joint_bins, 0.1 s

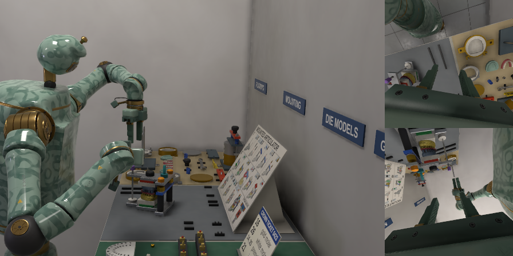R joints 17 49 -2 138 -87 70 122, 348 -122 1078, 9 97 -21, -100 10 1, 50. L joints 146 61 -123 136 -98 98 -172, 344 249 1048, 0 -1 -100, 49 87 -1, 50. Torso joints 292. Base. Camera 441 -1476 1426, 7 98 -19, 100 -7 3

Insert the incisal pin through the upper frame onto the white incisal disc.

done
